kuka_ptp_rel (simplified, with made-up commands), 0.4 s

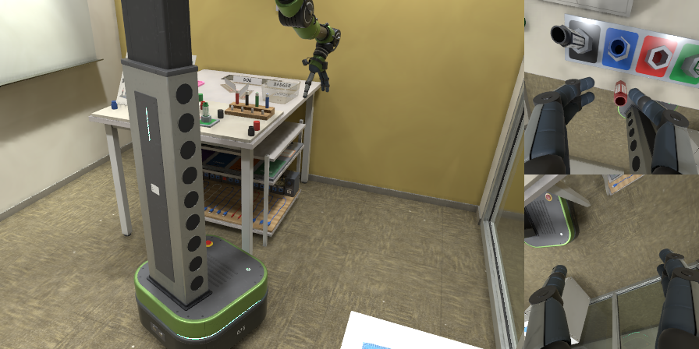R joints -11 42 34 8 -115 12, 601 -101 954, 0 0 -100, 100 0 0, 126, tips 0 -75 146, 12 74 147, -12 74 147. L joints 70 -14 101 28 -106 48, 219 457 891, 4 14 -99, 44 -89 -11, 48, tips 0 33 145, 12 -32 147, -12 -32 146. Torso joints 808. Base. Camera -867 -1128 1437, 66 60 -45, 68 -73 2

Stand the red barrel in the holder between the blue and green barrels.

R: PTP_REL {A1 -0.01, A2 0.07, A3 -0.14, A4 0.00, A5 0.06, A6 0.00}
L: PTP_REL {A1 2.78, A2 -1.30, A3 -0.76, A4 3.90, A5 0.63, A6 8.98}
L: GRIP(48.2)
